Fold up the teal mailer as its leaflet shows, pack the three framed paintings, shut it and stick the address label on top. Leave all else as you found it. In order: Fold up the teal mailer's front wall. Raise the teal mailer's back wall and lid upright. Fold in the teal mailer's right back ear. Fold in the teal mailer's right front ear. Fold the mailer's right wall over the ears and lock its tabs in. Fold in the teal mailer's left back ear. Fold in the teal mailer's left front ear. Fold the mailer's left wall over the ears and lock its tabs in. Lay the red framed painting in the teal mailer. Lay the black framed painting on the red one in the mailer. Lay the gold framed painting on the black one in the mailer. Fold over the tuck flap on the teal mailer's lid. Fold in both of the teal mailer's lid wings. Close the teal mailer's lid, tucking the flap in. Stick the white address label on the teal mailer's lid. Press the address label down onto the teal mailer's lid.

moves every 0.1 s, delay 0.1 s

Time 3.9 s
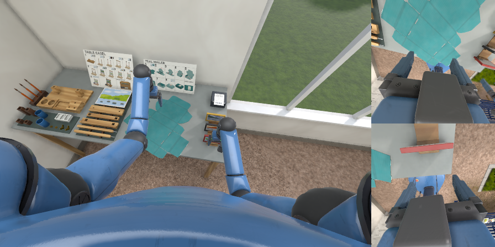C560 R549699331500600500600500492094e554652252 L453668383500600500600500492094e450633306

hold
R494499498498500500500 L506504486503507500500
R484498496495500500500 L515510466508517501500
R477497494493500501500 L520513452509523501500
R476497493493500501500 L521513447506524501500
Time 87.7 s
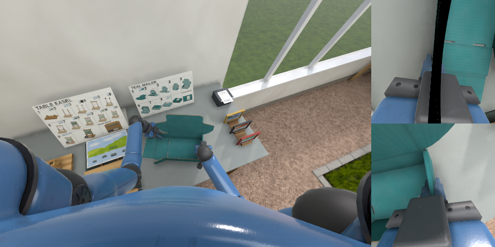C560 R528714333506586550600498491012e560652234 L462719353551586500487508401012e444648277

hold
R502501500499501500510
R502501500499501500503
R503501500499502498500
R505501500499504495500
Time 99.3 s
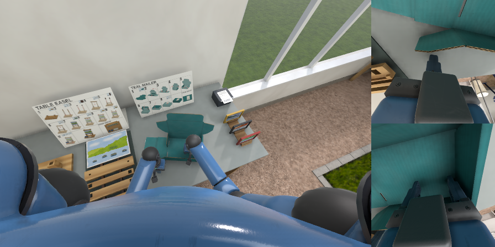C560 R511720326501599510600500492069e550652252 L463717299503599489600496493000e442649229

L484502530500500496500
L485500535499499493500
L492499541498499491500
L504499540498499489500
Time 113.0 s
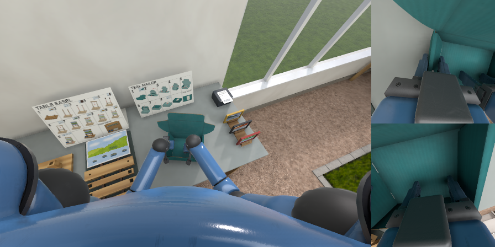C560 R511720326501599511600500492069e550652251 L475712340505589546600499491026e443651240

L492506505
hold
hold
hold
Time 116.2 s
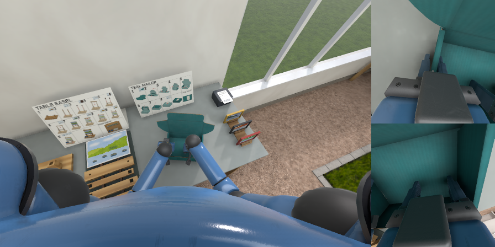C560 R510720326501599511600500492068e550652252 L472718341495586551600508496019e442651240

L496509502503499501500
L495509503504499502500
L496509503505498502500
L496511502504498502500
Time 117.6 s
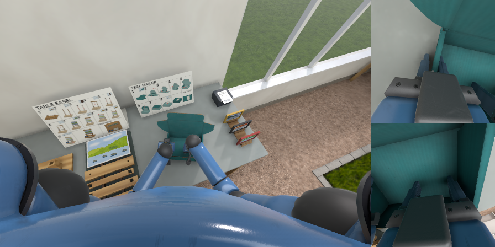C559 R511720326501599511600500492069e550652252 L471718342493584554599510497022e442651240

R509448501500494500500 L501493500500502496500
R519457499500488499500 L502488499499503495500
R534463498501479497500 L502491498499502497500
R547467497502471496500
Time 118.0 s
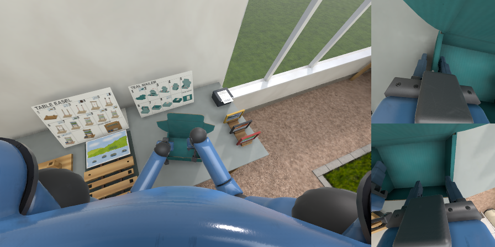C560 R517699325500599511600500506053e552652248 L472714340499585552600505493033e442651237

R555473498501466496500 L501499500
R559478500500463495500
R560484503499462495500
R560489505498461495500
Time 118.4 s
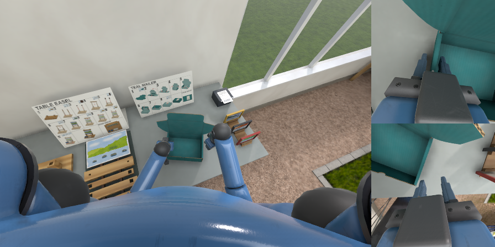C560 R541687324499599513583494555039e555652242 L472714341500585552600505493033e441651237

R559493508497461495500
R560494511497461495500
R560496517497462496500
R560497522497463497500
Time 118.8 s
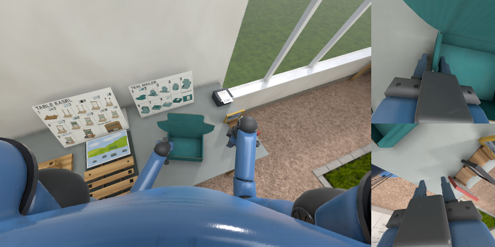C560 R570684330498600507531494595039e557652251 L472714341500585552600505493033e442651237

R559498525497464497500
R557499526497465497500
R552502524497468498500
R543506520497474498500
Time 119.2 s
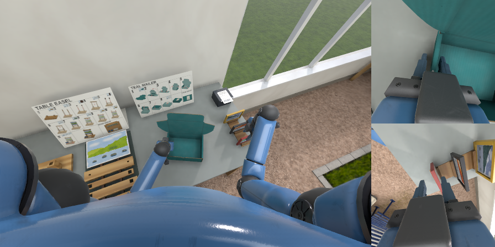C560 R592684339498600502485498599039e563649264 L472714340500585552600505493033e442651237

R526512512499484498500
R511515505500494499500
R502510501
hold
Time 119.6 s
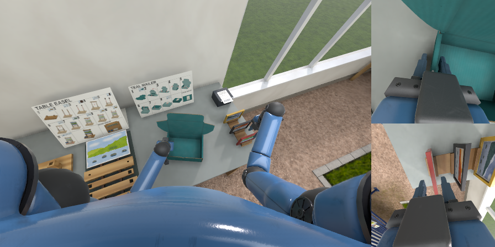C560 R602689343499600499466500594039e569646272 L472714340499585552600505493033e441651237

hold
hold
hold
hold
L500500499
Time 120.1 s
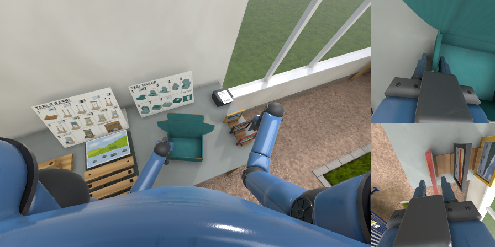C560 R602689343499600500466500594039e569646272 L472714340499585552600505493033e442651237

R500500499
L500499499
hold
hold
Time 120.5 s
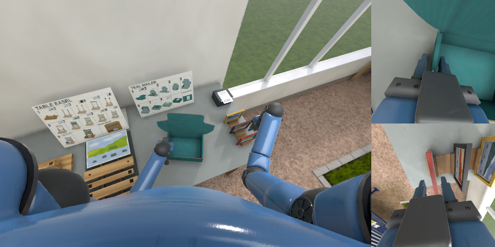C560 R602689343499600500466500594039e569646272 L472714340500585552600505493033e442651237

hold
R500512499500500500490 L501481500499501498510
R500523499500501500500 L501462499498502497500
R500524499 L497458498498503495500
R500519499500500500462 L490462497497504492500
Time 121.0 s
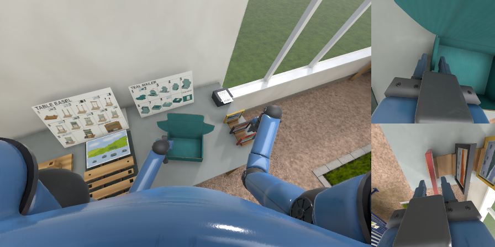C560 R602695343499600500466500594038e569646271 L473705340502586551600502492033e442651236

R500511499 L479468496496506488491
R499504500 L470473496495508484500
L466475496495509482500
L466475496496510482500
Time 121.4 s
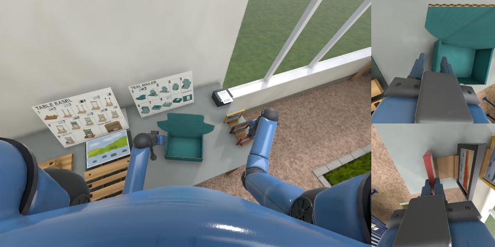C560 R602700343499600500466500594011e569647271 L462689338526586543596480482034e449651235

R500502499 L468477496496510483500
L470479497496508485500
L479486498497505491500
L492495499498502497500
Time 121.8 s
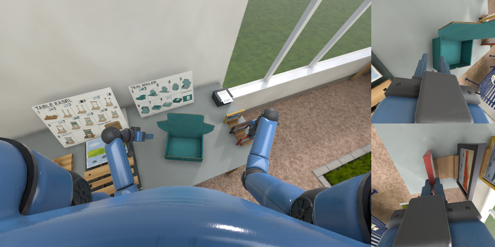C560 R602700343499600500466500594011e569647271 L448679337552579534585456471030e450652246

hold
L501500499499500500500
R500502499
hold
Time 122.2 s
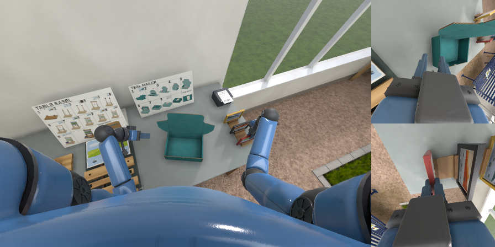C560 R602700343499600500466500594011e568647271 L448679336553578532584455471030e449652247

R499491499
R499476499
R493470497501502500500
R483475494502505500500
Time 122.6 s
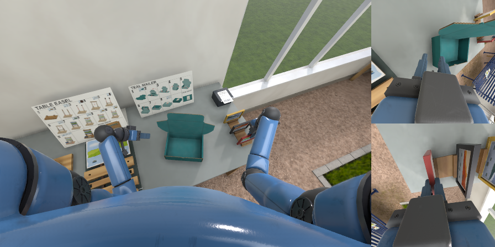C560 R602695343499600500466500594011e568647271 L447679336553579532584455471030e449652247

R468481490504508501500
R453484487506511501500
R445487485507513501500
R443487484507513502500
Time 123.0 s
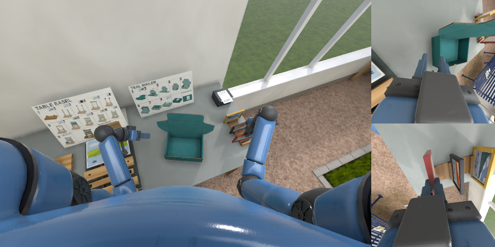C560 R585685338500600508480492598011e560650259 L447679336553579532584455471030e449652247

R442487484508513502500 L500500500
R442488484508513502500
R442489486508512502500
R441491489509509502500
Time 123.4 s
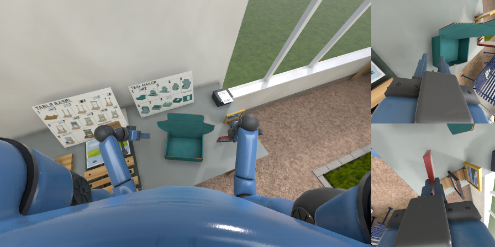C560 R559679332501598520500480598011e555652244 L448679336553579532584455471030e449652247

R440495494510506501500
R439498498510503501500
R438500501511501500500
R438501502512500500500
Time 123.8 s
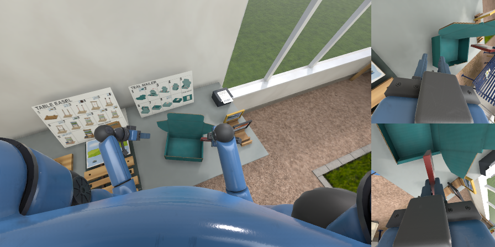C560 R533677330503594534508465593011e556652240 L448679336553579532584455471030e449652247

R440504503513500500500
R443509504513500500500
R452517505513499500500
R463523506514499500500
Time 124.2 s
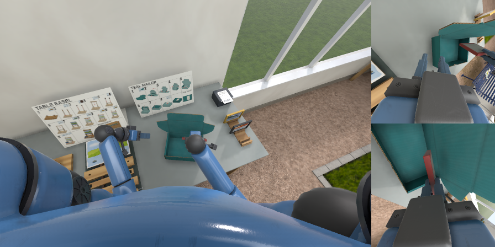C560 R510680331505587550508450586011e555652242 L447679336553579532584455471030e449652247

R479519504510499500500
R492508502
hold
hold
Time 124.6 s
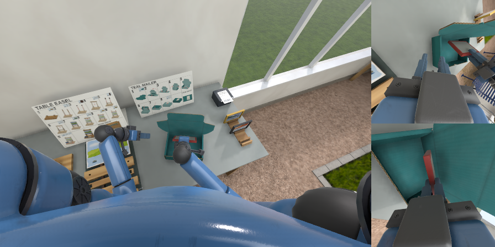C560 R500687333505579561507439579011e555652243 L448679336553579532584455471030e449652247

R500513501503500500500
R500525502507500499500
R500528502508500499500
R500527501508500500500
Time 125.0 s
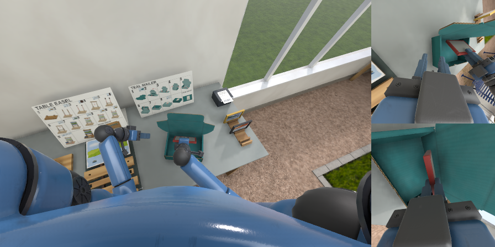C560 R500694333506575566507434575011e557652241 L448679336553579532584455471030e449652247

R501524500509500500500
R500521498510500499500
R499517498510500499500
R499513498508500499510
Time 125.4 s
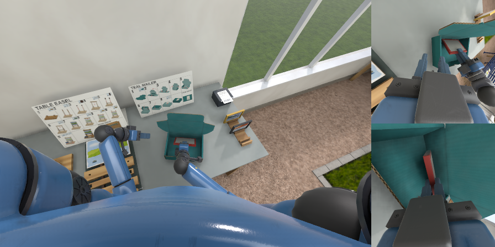C560 R500704333507565576506424565011e558652240 L447679336553579532584455471030e449652247

R500507498504500500509
hold
hold
hold
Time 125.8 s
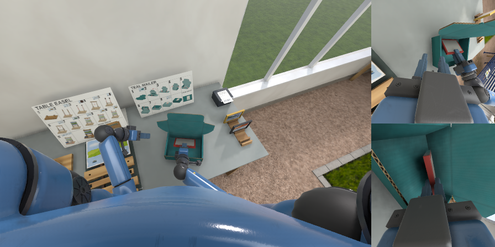C560 R500707333507560579506420560013e558652240 L448679336553579532584455471030e449652247

hold
R500499501500500500520
R500495504
R501492506499500500540
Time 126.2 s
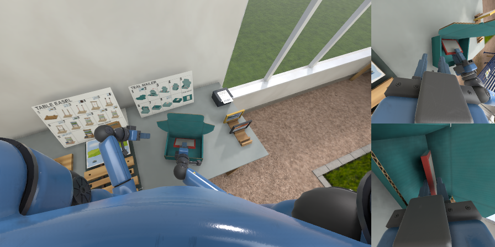C560 R500706334507560579506420560020e558652240 L448679336553579532584455471030e449652247

R501495506492500500540
R500501505484500501540
R500505504480500502540
R500509504479500502536
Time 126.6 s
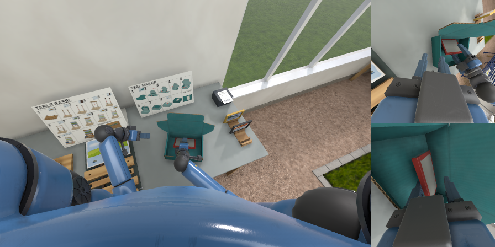C560 R500706336505576565507434575068e555652243 L447679336553579532584455471030e449652247

R499513503480500502500
R500517501480500501500
R500519500479499501500
R500518499481500502500
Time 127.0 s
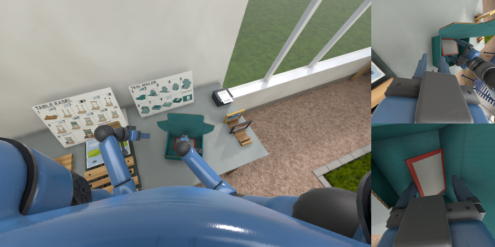C560 R500713337503592539508461592090e548651251 L448679336553579532584455471030e449652247

R500510495489500501500
R500503492
R500500493
hold
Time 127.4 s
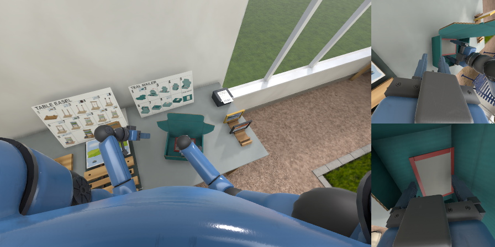C560 R500716334502596529508471595090e547651253 L448679336553579532584455471030e449652247

hold
hold
R503479498498500500470
R508459495497500500500
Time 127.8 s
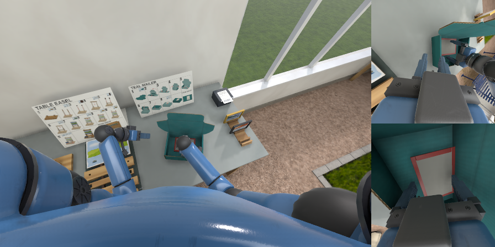C560 R501712334502596528508472596090e547651253 L448679336553579532584455471030e449652247

R520454493494500501500
R532459493491500501500
R543468493490500500460
R552476493491500500468
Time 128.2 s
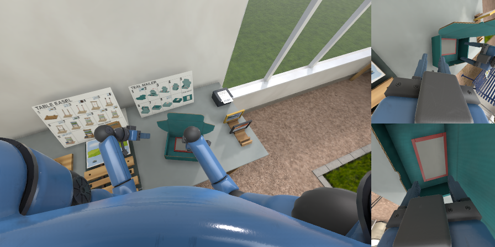C560 R511696331500598519508481598065e550652252 L448679336553578532584455471030e449652248

R557483492492500500500
R559488492492500500500
R559489493493500500500
R559489495494500499500
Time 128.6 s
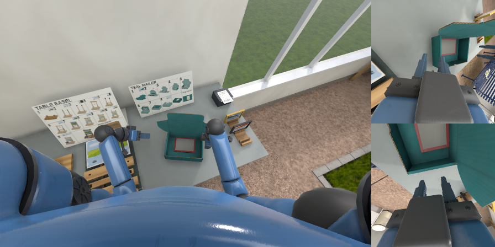C560 R539688327499600506508494599040e554652248 L447679336553578532584455471030e449652247

R558491504496497499500
R555492516499494499500
R550495528500490499500
R546496538499488498500
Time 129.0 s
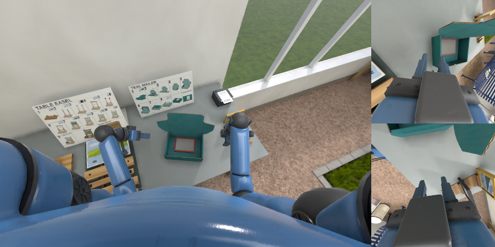C560 R560685331498600503502497600040e555652252 L447679336553578532584455471030e449652248

R544497542498487498500
R543497542497486499500
R543497543498486499500
R542498542500487499500
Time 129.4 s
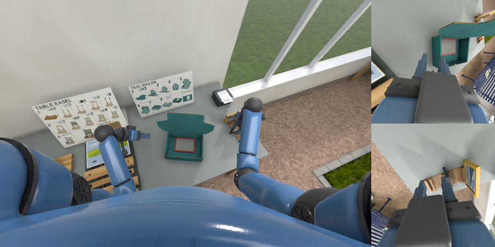C560 R579684349499600499481500598040e561647271 L448679336553579532584455471030e449652247

R537501536501489500500
R529505529501491500500
R517511518501494499500
R506515507
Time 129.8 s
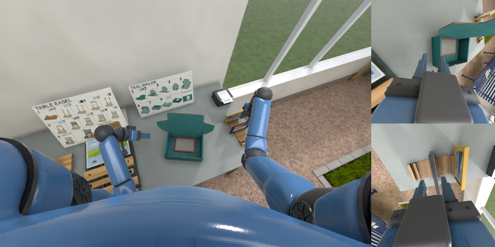C560 R593686363499600499466500594040e569639288 L447679336553579532584455471030e449652247

R502510501
hold
hold
hold
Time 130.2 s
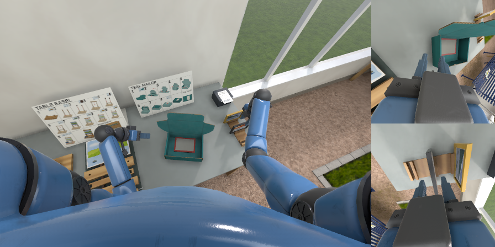C560 R594689364499600500465500594040e570638289 L448679336553579532584455471030e449652247

R500512500500501500490
R500523499
R500524499500501500500
R500518500500501500463
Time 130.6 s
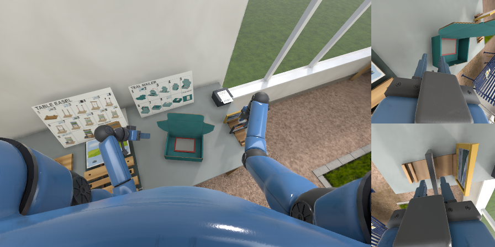C560 R594696364499600500466500594030e570638288 L447679336553579532584455471030e449652247

R500511500
R500504500
hold
hold
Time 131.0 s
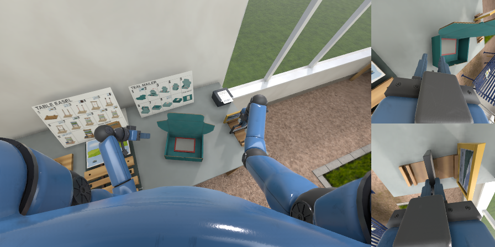C560 R594700365499600500467500594011e570638289 L448679336553578532584455471030e450652248

R500487499
R498472497
R492470491502503500500
R483476483503505500500
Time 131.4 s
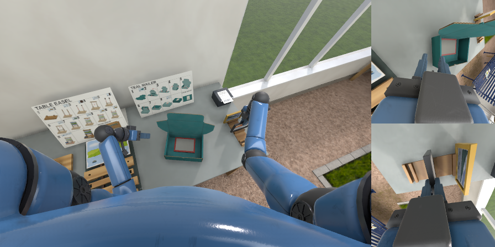C560 R593691362499600501469499595011e569640285 L447679336553579532584455471030e449652247

R470481472505509501500
R460485463507513501500
R456487458507514502500
R455487458507514502500
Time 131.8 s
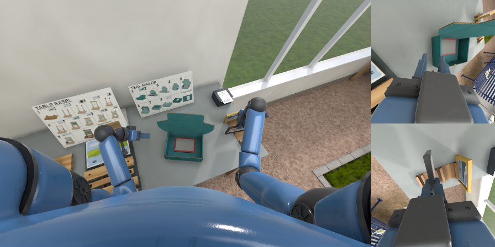C560 R577683348500599511485489598011e560649267 L448679336553579532584455471030e449652247

R454487459508514502500
R453488462508513502500
R448491469508511501500
R443494478509508501500
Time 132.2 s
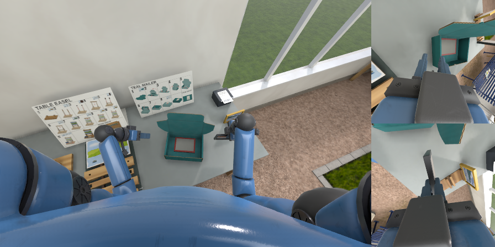C560 R559679334501597522503478597011e555652249 L448679336553579532584455471030e449652247

R440497489510504501500
R437499497511502501500
R436501501511500500500
R436502503510499500500
